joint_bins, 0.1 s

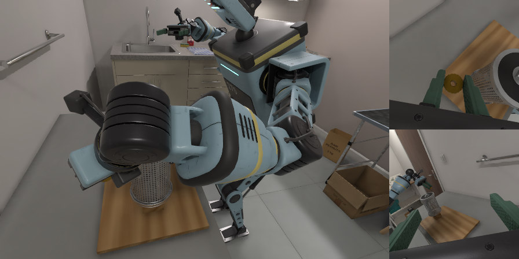R joints 106 114 -54 142 -14 22 -49, 373 -272 422, 65 76 -7, 75 -65 -9, 110. L joints 108 54 -46 57 -80 94 -57, 634 450 262, 32 -56 -76, -86 -50 0, 29. Torso joints 364. Base. Camera 569 761 533, -28 -81 -52, -95 29 7

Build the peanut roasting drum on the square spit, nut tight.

128 128 128 128 128 128 128 255 124 138 129 153 125 118 158 35 128 128 128 128
